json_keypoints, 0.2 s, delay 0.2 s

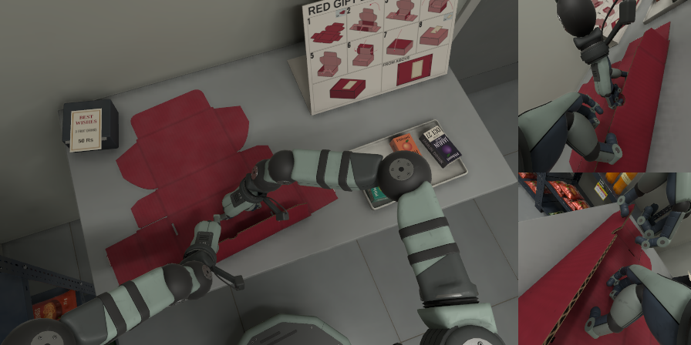R 505 -47 4, -1 -17 -98, 13 98 -17, 27, tips 13 12 91, 13 67 90, 5 37 62, -9 34 55. L 458 43 68, 7 -5 -100, -86 50 -8, 24, tips 12 -15 89, 13 -66 92, 5 -37 62, -9 -34 56. Base. Camera 239 54 1038, 31 -17 -93, -44 -90 2
{"right": {"points": [506.2, -26.4, 122.4, 502.1, -70.2, 8.3, 508.1, -24.2, 0.1], "thumb": [13.4, 12.0, 90.8], "index": [13.2, 66.6, 90.4], "middle": [5.3, 36.7, 62.2], "ring": [-8.6, 33.7, 55.5]}, "left": {"points": [449.8, 49.1, 187.9, 438.7, 54.2, 66.5, 476.8, 32.0, 70.1], "thumb": [11.7, -14.7, 89.2], "index": [13.1, -66.4, 91.5], "middle": [5.3, -36.7, 62.3], "ring": [-8.6, -33.9, 55.8]}, "base": [0.0, 0.0, 0.000]}

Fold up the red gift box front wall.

{"right": {"points": [504.8, -27.4, 108.1, 498.8, -77.8, -3.9, 505.5, -26.0, -14.9], "thumb": [13.2, 11.5, 90.7], "index": [11.1, 77.8, 95.4], "middle": [5.3, 36.3, 62.3], "ring": [-8.6, 33.7, 55.8]}, "left": {"points": [480.0, 49.9, 171.5, 469.3, 55.7, 50.1, 506.4, 30.9, 53.9], "thumb": [11.8, -13.6, 89.3], "index": [12.3, -66.5, 92.3], "middle": [4.8, -36.6, 62.4], "ring": [-8.2, -33.9, 55.6]}, "base": [0.0, 0.1, 0.000]}
